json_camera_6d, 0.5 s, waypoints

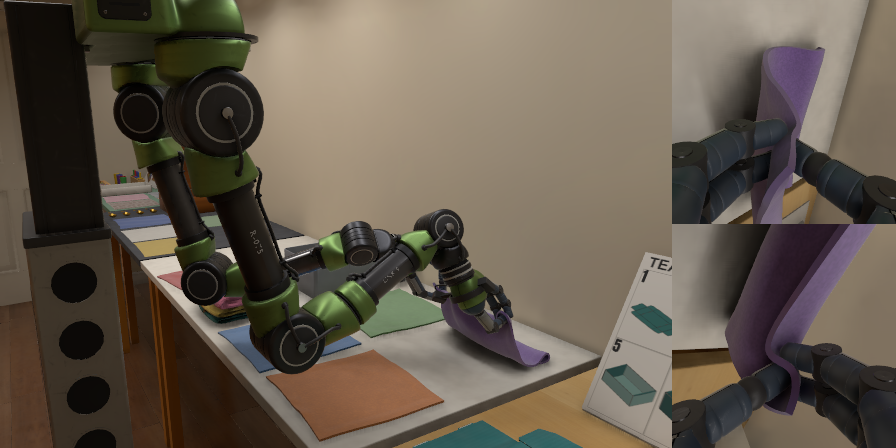R 332 187 1113, 69 54 49, 17 -78 60, 0, tips 0 -4 140, 12 6 144, -12 7 144. L 240 155 1277, 64 72 26, 68 -69 24, 0, tips 0 4 141, 12 -6 143, -12 -6 144. Base. Camera 538, -3 -98 -21
{"right": {"position": [0.332, 0.187, 1.113], "rotation": [-0.707, 0.328, 0.627, 0.175, -0.778, 0.604], "gripper": 0.000, "thumb": [0.000, -0.004, 0.140], "index": [0.012, 0.006, 0.144], "middle": [-0.012, 0.007, 0.144]}, "left": {"position": [0.240, 0.155, 1.277], "rotation": [-0.350, -0.021, 0.937, 0.683, -0.690, 0.240], "gripper": 0.000, "thumb": [0.000, 0.004, 0.141], "index": [0.012, -0.006, 0.143], "middle": [-0.012, -0.006, 0.144]}, "base": [0.000, 0.000, 0.000]}

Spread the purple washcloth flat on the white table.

{"right": {"position": [0.294, 0.226, 1.100], "rotation": [-0.689, 0.260, 0.676, 0.236, -0.802, 0.549], "gripper": 0.000, "thumb": [0.000, 0.016, 0.128], "index": [0.012, -0.011, 0.135], "middle": [-0.012, -0.011, 0.134]}, "left": {"position": [0.202, 0.194, 1.264], "rotation": [-0.355, -0.035, 0.934, 0.669, -0.707, 0.228], "gripper": 0.000, "thumb": [0.000, -0.016, 0.128], "index": [0.012, 0.010, 0.135], "middle": [-0.012, 0.011, 0.135]}, "base": [0.000, 0.000, 0.000]}
